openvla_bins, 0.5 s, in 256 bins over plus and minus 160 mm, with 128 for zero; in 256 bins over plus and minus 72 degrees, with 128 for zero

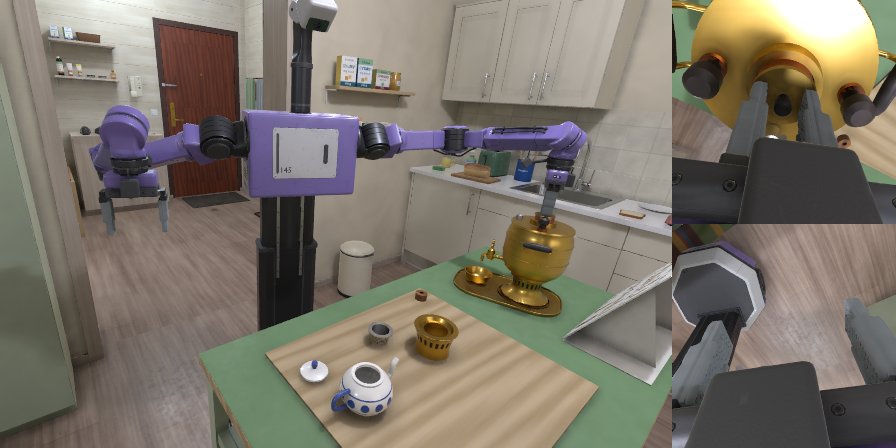R -437 6 778, -6 94 34, -94 6 -34, 94. L 635 -43 1057, -6 94 34, -49 26 -83, 28. Base. Camera 578, 6 -94 -34

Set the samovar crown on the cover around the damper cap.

128 128 128 128 128 128 255 116 89 102 128 130 129 75 128 128 128
